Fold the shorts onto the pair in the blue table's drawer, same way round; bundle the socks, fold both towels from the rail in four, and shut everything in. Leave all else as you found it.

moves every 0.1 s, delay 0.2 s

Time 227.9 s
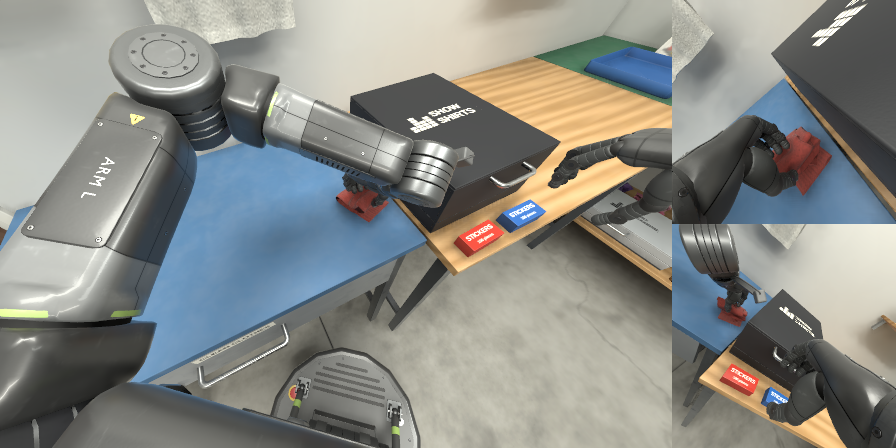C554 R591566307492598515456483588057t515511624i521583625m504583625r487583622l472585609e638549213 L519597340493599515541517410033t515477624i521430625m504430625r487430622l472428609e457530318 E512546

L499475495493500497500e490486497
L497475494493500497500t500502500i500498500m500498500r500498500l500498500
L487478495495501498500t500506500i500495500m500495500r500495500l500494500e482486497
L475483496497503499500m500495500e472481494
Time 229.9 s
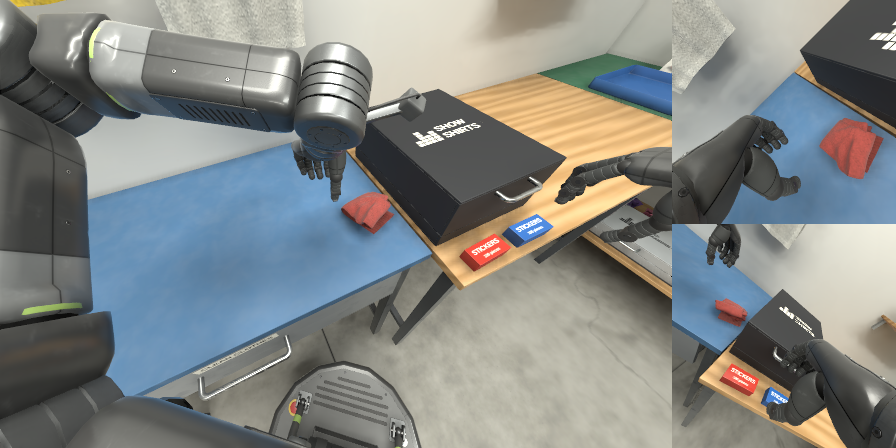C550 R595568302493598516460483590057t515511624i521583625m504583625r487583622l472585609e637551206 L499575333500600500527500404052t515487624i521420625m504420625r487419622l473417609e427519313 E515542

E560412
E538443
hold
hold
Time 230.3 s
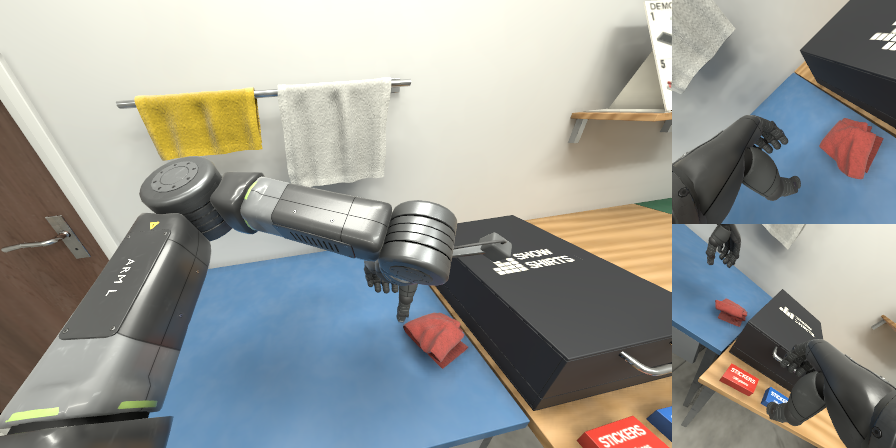C525 R611577270497598517487483598057t515511624i521583625m504583625r487583622l472585609e624559166 L528584327500600500499500400052t515487624i521420625m504420625r487419622l473417609e453528328 E531518

hold
hold
hold
hold
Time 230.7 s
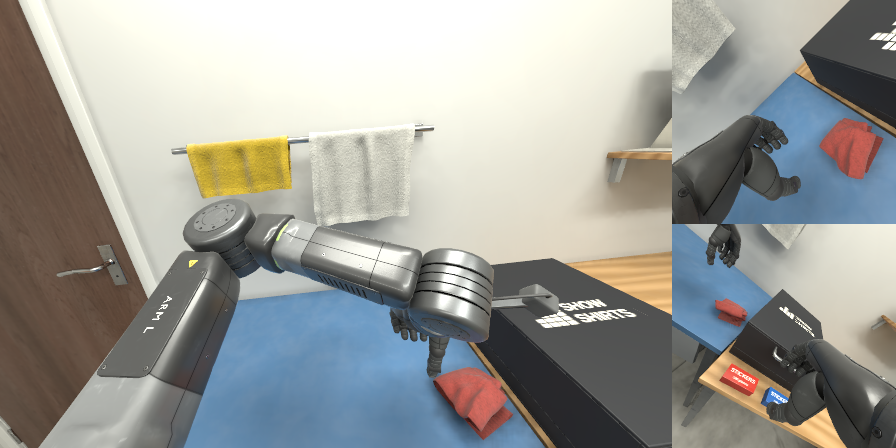C519 R613579263499598517493483598057t515511624i521583625m504583625r487583622l472585609e620562158 L534586325500600500492500400052t515487624i521420625m504420625r487419622l473417609e459530330 E535512

R498498500
R498494499e500497500 L498494500e500501501
R498487499e499493500 L498487500e500503502
R498480499501500499500e499487500 L498481499501500499500e500501502
R498475499e500486502 L498476499e501499502
R498475499e500485503 L498475499e500496500
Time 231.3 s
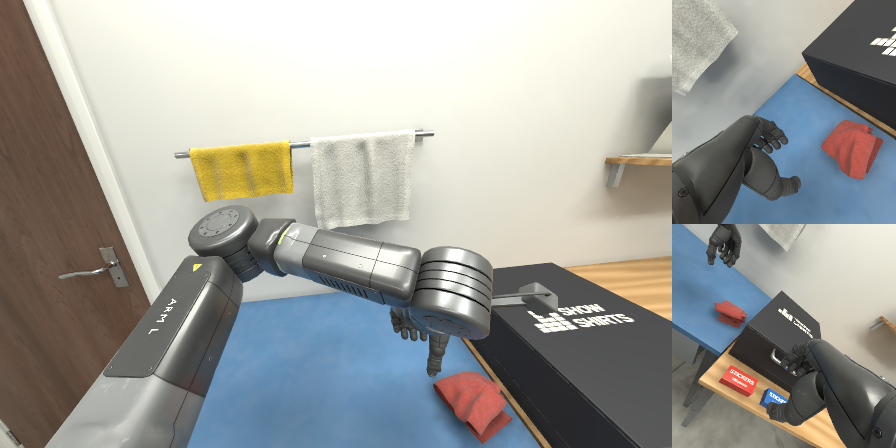C518 R613578263499598517493483598057t515511624i521583625m504583625r487583622l472585609e620562158 L534586326500600500492500400052t515487624i521420625m504420625r487419622l473417609e460532332 E535512

R499481500e499486502 L499481500e500494499
R499480500e499484501 L499482500e500492499
R499479500e499483501 L499479500e500490498
R499479500e499483501 L498480500e500490498
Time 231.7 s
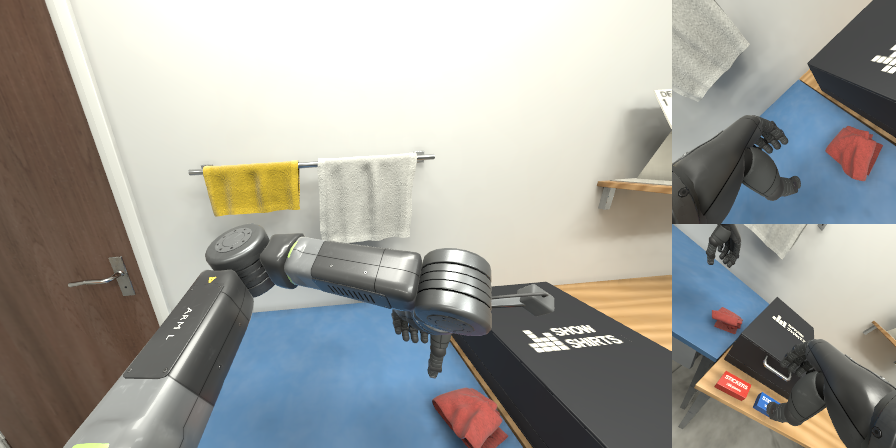C516 R617578267499598518493482598057t515511624i521583625m504583625r487583622l472585609e623566164 L538585330500600501492501400052t515487624i521420625m504420625r487419622l473417609e463540337 E535512

R498482500e499484501 L498483500e500491498
R498482501e499485501 L499483500e500491498
R498483501e499486501 L499483500e501491498
R499481500e499485501 L499481500e500490498
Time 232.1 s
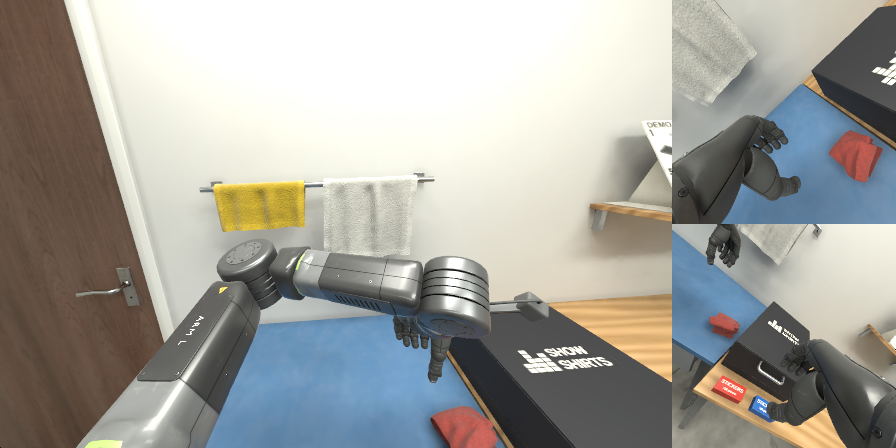C515 R620579271499598518493482598057t515511624i521583625m504583625r487583622l472585609e625568168 L541586334500600501492501400052t515487624i521420625m504420625r487419622l473417609e466545340 E535512

R499482500e499486502 L499482500e501492499
R499480500e499485503 L499481500e501492499
R499479500e499482502 L499479501499500500500e501491498
R498481501e499484502 L498482501e502494499
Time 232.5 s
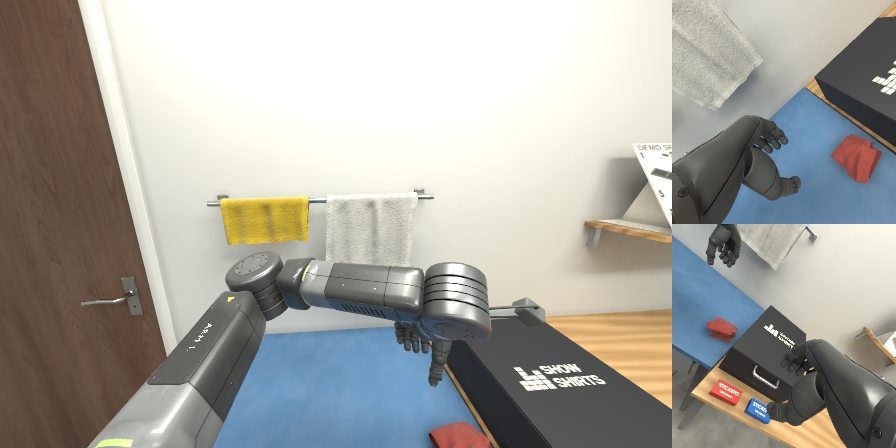C514 R622580274499598518493482598057t515511624i521583625m504583625r487583622l472585609e627571172 L543588337500600501492501400052t515487624i521420625m504420625r487419622l473417609e468551342 E535512

R498483501e499486503 L498484500e502497499
R499485501499501500500e499486501 L499486500e503498499
R499491500e499493501 L499492501e504503500
R499497500500500500500e500501502 Le503505499
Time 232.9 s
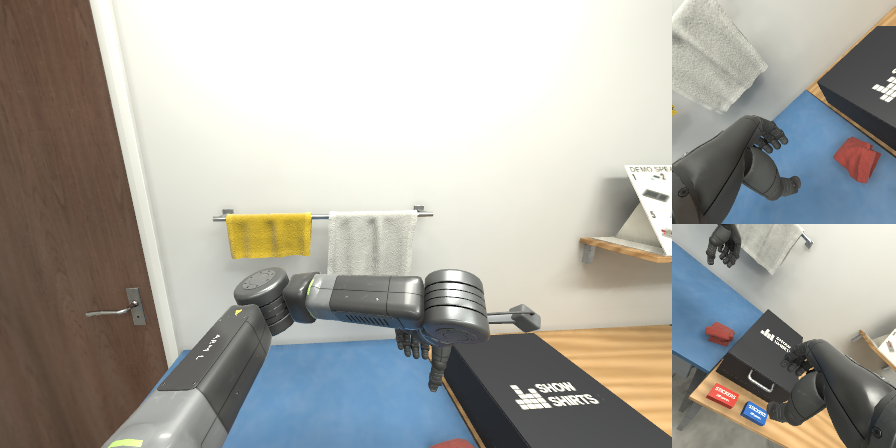C513 R624582277499598518493482598057t515511624i521583625m504583625r487583622l472585609e628574175 L545590340500600500492500400052t515487624i521420625m504420625r487419622l473417609e471558344 E535512

hold
hold
R498497499500500500500
hold
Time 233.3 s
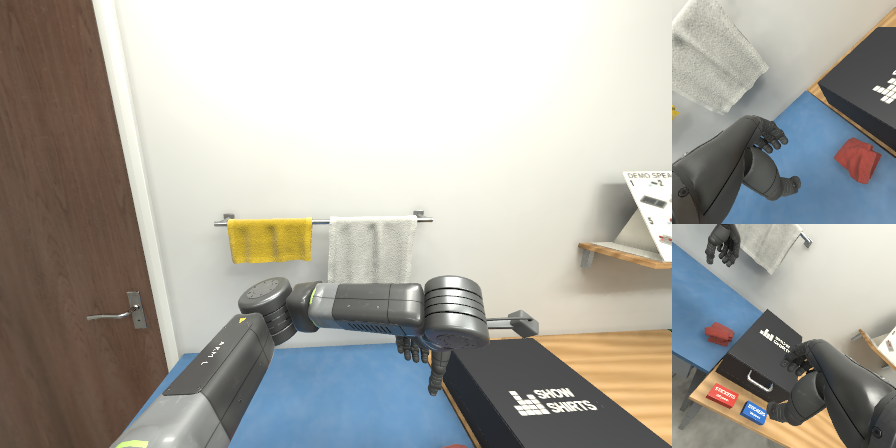C512 R624584277499598518494482598057t515511624i521583625m504583625r487583622l472585609e628575176 L545591340500600500492500400052t515487624i521420625m504420625r487419622l473417609e472561344 E535512

R498498500 B500501502
B500505510
B500510523
B499516536
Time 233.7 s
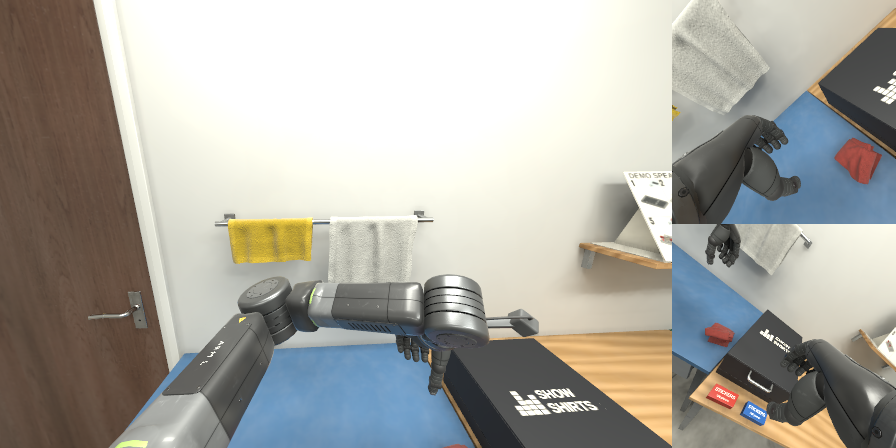C512 R624584278499598518494482598057t515511624i521583625m504583625r487583622l472585609e628575176 L545591340500600500492500400052t515487624i521420625m504420625r487419622l473417609e472561345 E535512

B499521547
L496499501 B499525556
B499529566
B498531571
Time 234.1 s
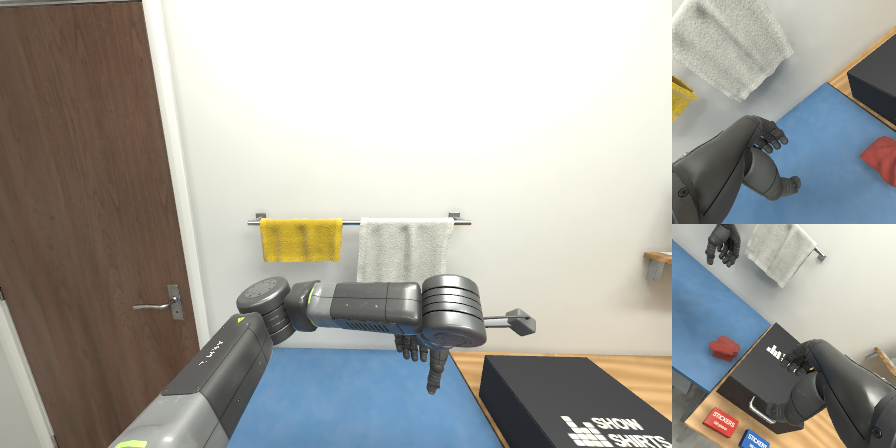C512 R623584278499598517494483598057t515511624i521583625m504583625r487583622l472585609e628575173 L544591341500600500492500400052t515487624i521420625m504420625r487419622l473417609e474561345 E535512

B498532574
B498533577
B498533576
B497533573
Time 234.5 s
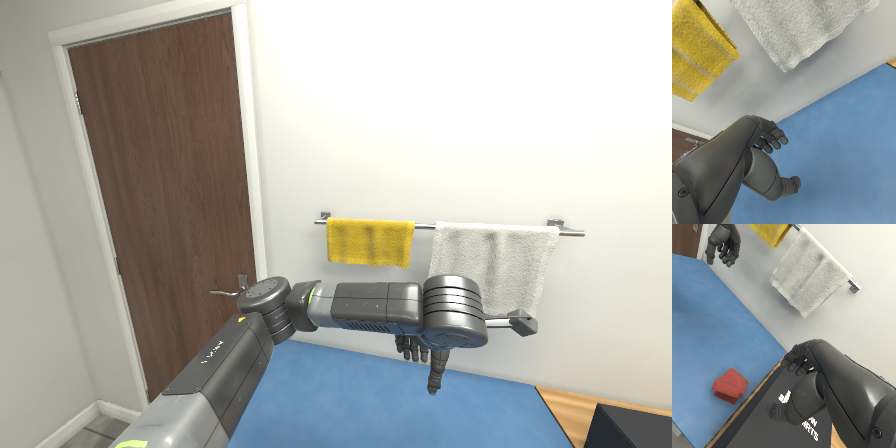C512 R624584277499598517494483598057t515511624i521583625m504583625r487583622l472585609e628575171 L545591340500600500492500400052t515487624i521420625m504420625r487419622l473417609e476561344 E535512

B498531569
B498527561
B499522552
B499518541
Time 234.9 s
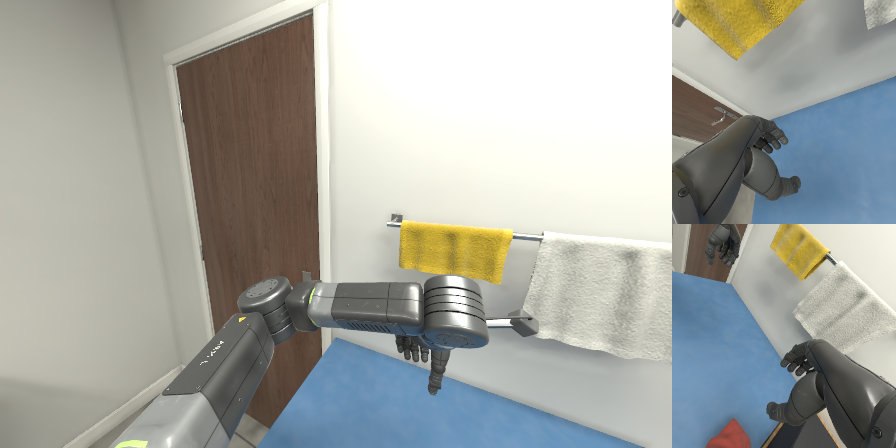C512 R624583277499599517494483598057t515511624i521583625m504583625r487583622l472585609e629574172 L545591340500600500492500400052t515487624i521420625m504420625r487419622l473417609e476561344 E535512

B500513530
B500508518
hold
hold
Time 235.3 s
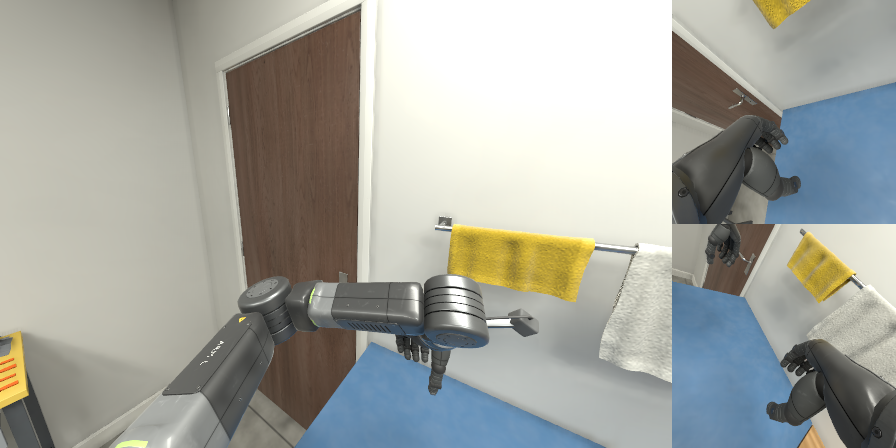C512 R624583277499599517494483598057t515511624i521583625m504583625r487583622l472585609e629575175 L545591340500600500492500400052t515487624i521420625m504420625r487419622l473417609e473561344 E535512

hold
hold
hold
hold
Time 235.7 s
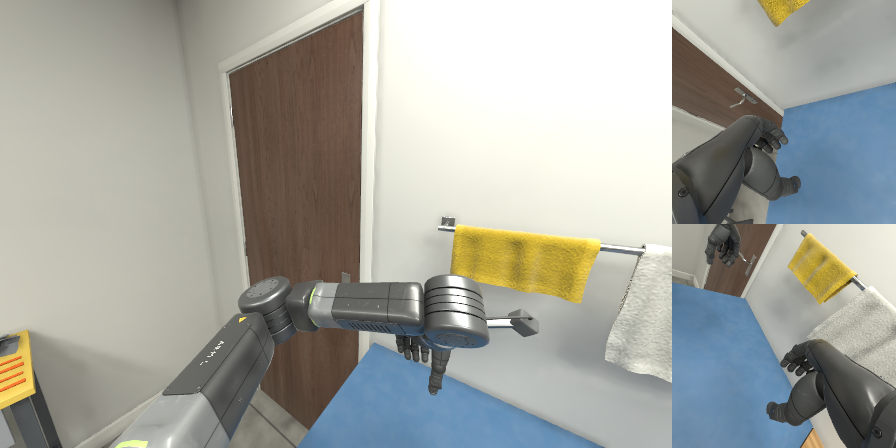C512 R624584277499598517494483598057t515511624i521583625m504583625r487583622l472585609e628575176 L545591340500600500492500400052t515487624i521420625m504420625r487419622l473417609e471561345 E535512

E495503
E474514
E442530
E411545
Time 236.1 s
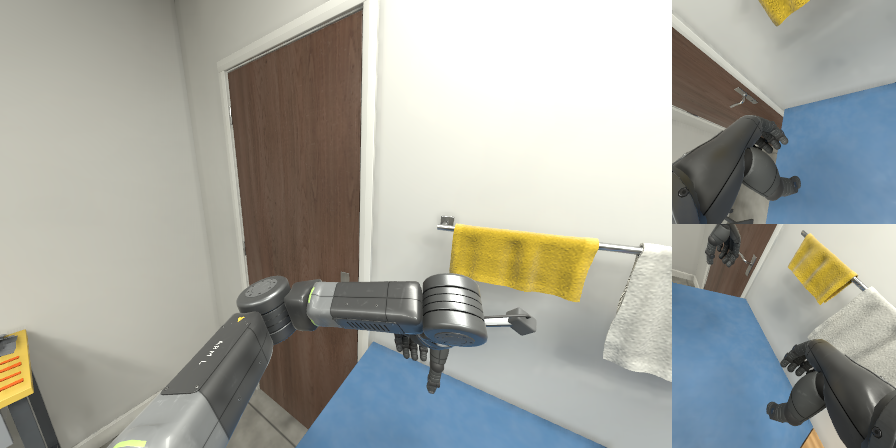C513 R623583279499598517493483598057t515511624i521583625m504583625r487583622l472585609e629574178 L544591341500600500493500400052t515487624i521420625m504420625r487419622l473417609e470561344 E534512

E393555
E395554
E417543
E449526
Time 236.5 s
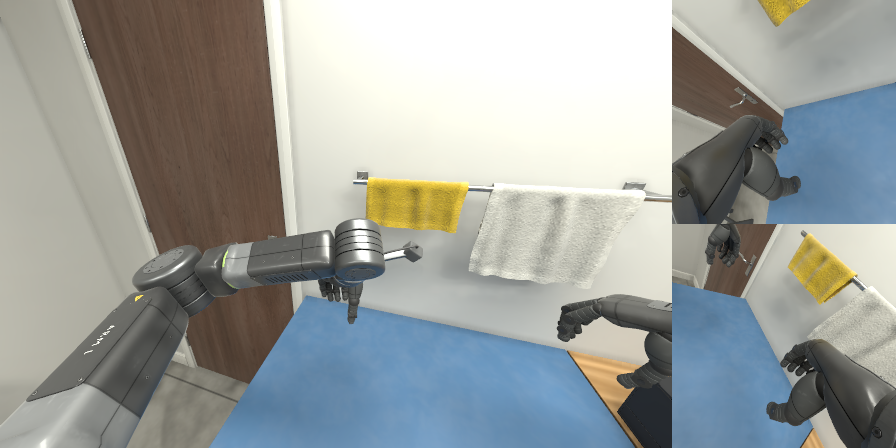C524 R597579319493598516458483589057t515511624i521583625m504583625r487583622l472585609e639570226 L501587348500600500529500404052t515487624i521420625m504420625r487419622l473417609e431557325 E513523

hold
hold
hold
hold
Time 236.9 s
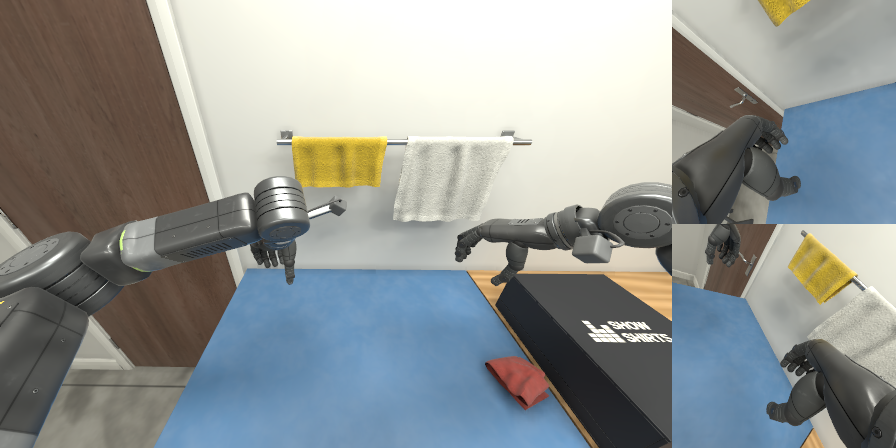C530 R574577339489598514439483577057t515511624i521583625m504583625r487583622l472585609e636568258 L474584345500600500550500413052t515487624i521420625m504420625r487419622l473417609e411554307 E500530

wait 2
R490485508502504502500t500505500i500496500m500496500r500496500l500497500 L500484507504506500500t500498500r500502500l500503500
R481471518504508504500i500498500m500499500r500495500l500495500 L500468515508511499500t500493500i500502500m500501500e492466491
R476464523504510505500t501516499i500492500m500496500 L499461519509513499500t500498500m500502500l500502500e487459487
R477466522504509504500t500501500i500499500m500499500 L499462518509513499500t500496500i500502500e489474489
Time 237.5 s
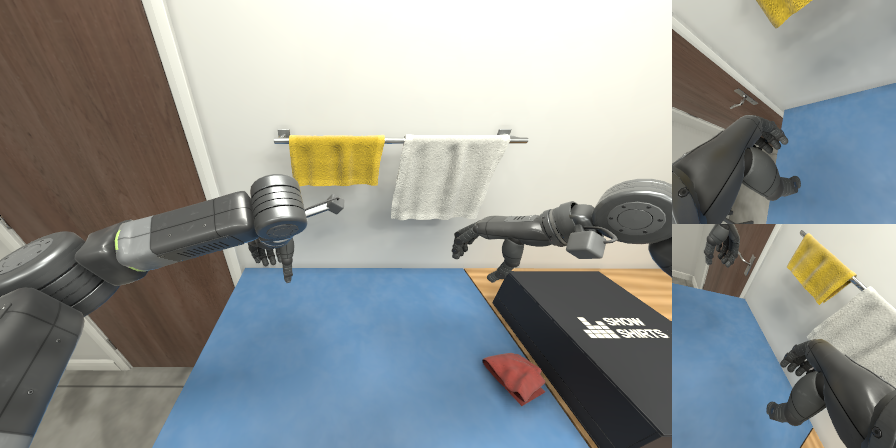C531 R572575340488598515440481578055t515512624i521582625m504582625r487582622l472584609e635568261 L473582346500600502548502412052t515486624i521420625m504420625r487420622l473418609e410553306 E500530

R477466521505509504500t500509499i500494500m500496500 L500462518509514499500t500502500e493488493
R478466521505510505500t499495500i500501500m500499500 L501462518510514499500m500501500e493490493
R478465521505510505500m500499500 L501462519510513499500t500502500
R477466521504509505500 L500463518509513499500
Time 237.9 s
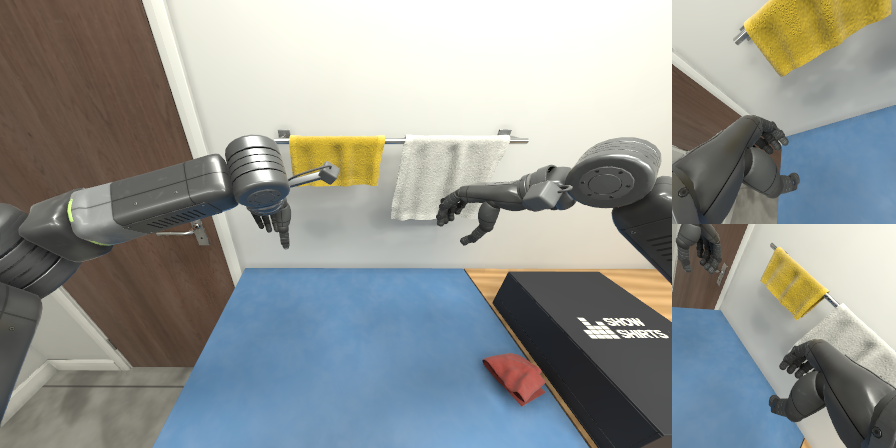C531 R563560351484596523453473584043t515520624i521577625m504579625r487578622l472580609e628567276 L474566355503599515530513405046t515482624i521422625m504422625r487421622l473420609e406541302 E500530

R477466521504509505500 L499462518509513499500e495500497
R477467521505510504500 L499463518510513499500
R477466521505510504500 L500463519510514499500
R477466522505509505500 L500463519510513499500
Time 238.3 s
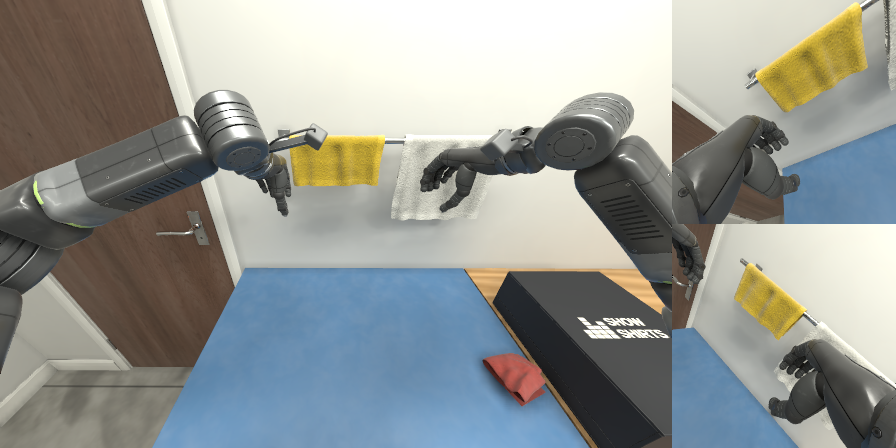C531 R554546361481593530468465588046t515517624i521578625m504578625r487578622l472580609e618561289 L475550364508596527511526404047t515484624i521422625m504422625r487421622l473420609e404538299 E500530

R476469526506509504500 L502465522510507498500
R474473530508509503500 L504469526510501497500
R474475532508508503500 L505472528510499497500
R474474532508508503500 L504471528511499498500
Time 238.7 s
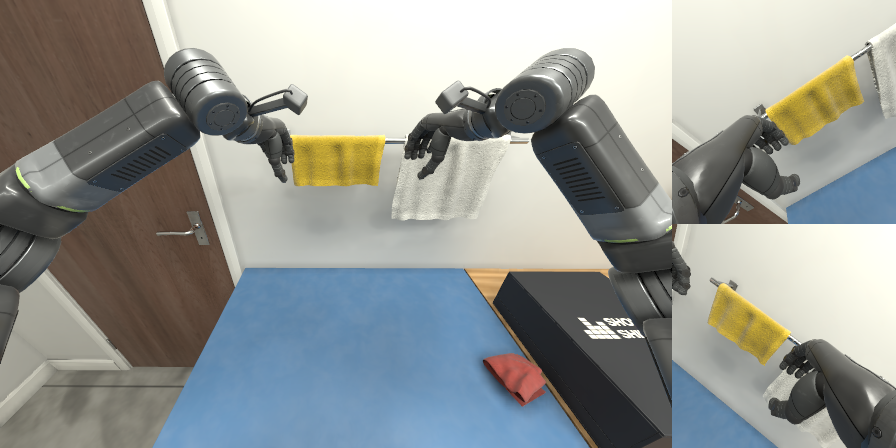C531 R544532372480590540483457589046t515517624i521578625m504578625r487578622l472580609e606553299 L476534374515591538496539408047t515484624i521422625m504422625r487421622l473420609e405537300 E500530

R474475531508508503500 L504471527511499498500
R474476533508508503500 L504472529510499497500e518492506
R482487539506505501500 L502485536507499498500e521495508
R490498542 L501497540
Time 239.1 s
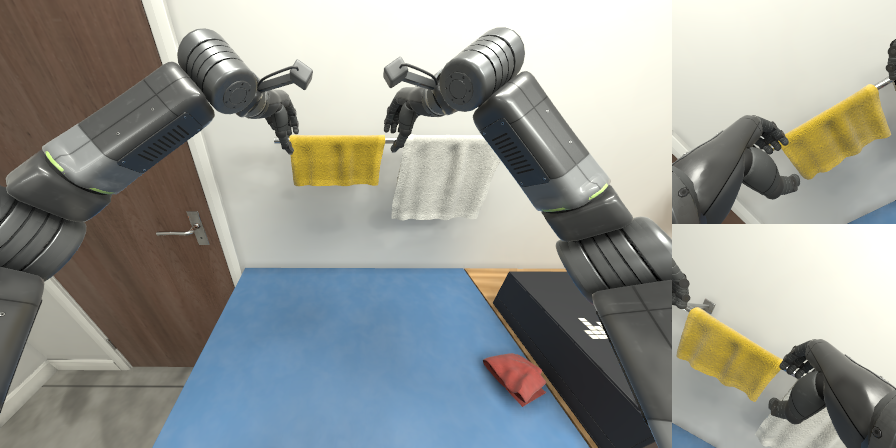C531 R533521386482584551496447585046t515517624i521578625m504578625r487578622l472580609e591547307 L478522387517584551498552415047t515484624i521422625m504422625r487421622l473420609e412535302 E500530

R497503529 L501503528
L501501510
hold
hold
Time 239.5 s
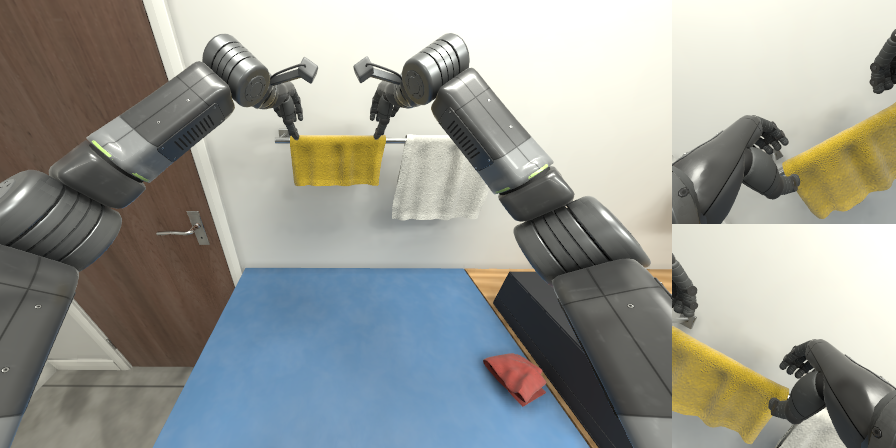C531 R527519401483581556500443582046t515517624i521578625m504578625r487578622l472580609e579543310 L478519401518581556500557418047t515484624i521422625m504422625r487421622l473420609e421533306 E500530

L500499497
hold
R501500501 L501501501
R501500500 L501501500
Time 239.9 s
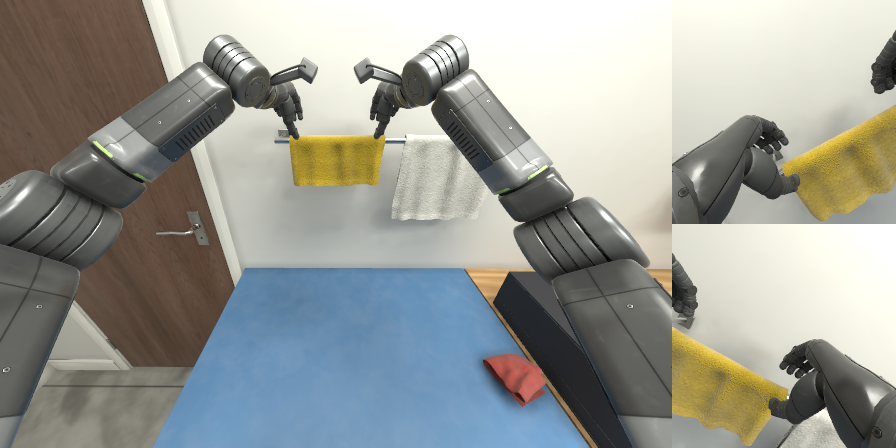C531 R527518402483581557500443582046t515517624i521578625m504578625r487578622l472580609e579543310 L478519402518580557500558418047t515484624i521422625m504422625r487421622l473420609e421533306 E500530

L501500498
hold
hold
hold
